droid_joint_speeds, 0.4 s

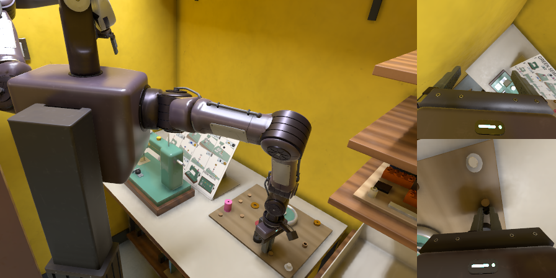R joints 74 118 -133 103 -33 -4 -151, 93 -552 25, 0 0 -100, -66 75 0, 13. L joints 147 27 -129 79 -74 34 136, 601 213 554, 39 -1 -92, -1 -100 0, 110. Torso joints 806. Base. Camera -601 -372 822, 87 7 -48, 11 -99 6

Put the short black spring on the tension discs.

[-0.09, 0.03, 0.10, 0.04, -0.01, 0.02, 0.01, 1.00, 0.00, 0.00, 0.00, 0.00, 0.00, 0.00, 0.00, 0.00, 0.001, 0.000, 0.000, 0.000]
